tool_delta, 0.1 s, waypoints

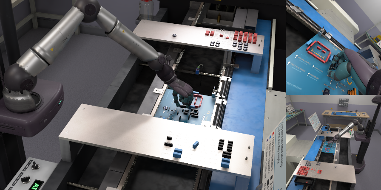R 188 1030 1428, 3 100 -1, 97 -3 -26, 15, tips 15 25 124, 15 66 126, 7 45 67, -10 41 59, -21 41 53. Base. Camera 1196, 1 57 82, 100 -1 0

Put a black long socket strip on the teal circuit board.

R501500502500500500486t500506499i501495499m500500500r500500500l500500501 B500499500
